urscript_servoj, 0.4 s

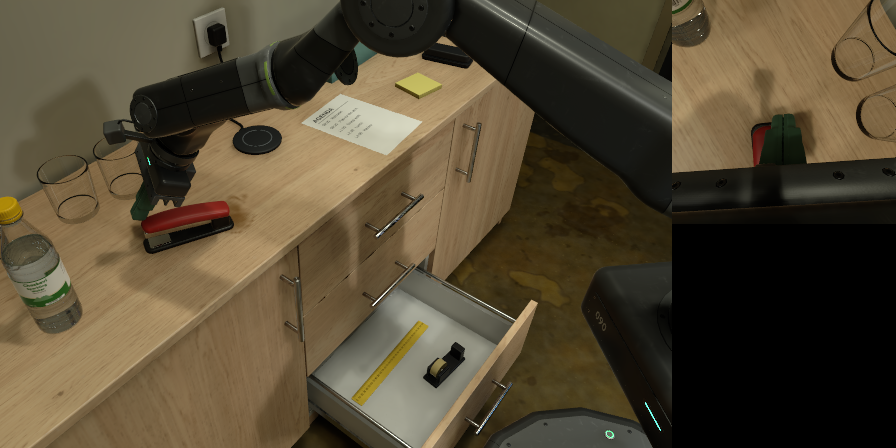R joints 26 76 38 21 37 -62, 783 -373 797, 54 -2 -84, 30 -93 21, 0. Torso joints 468. Camera 539 345 1394, -7 -74 -67, -100 10 -1
servoj([0.4619, 1.3243, 0.6699, 0.3725, 0.6530, -1.0752])
rq_move(255)
set_torso([0.468])

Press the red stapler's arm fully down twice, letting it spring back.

servoj([0.4304, 1.3043, 0.6375, 0.1678, 0.8212, -0.8791])
rq_move(243)
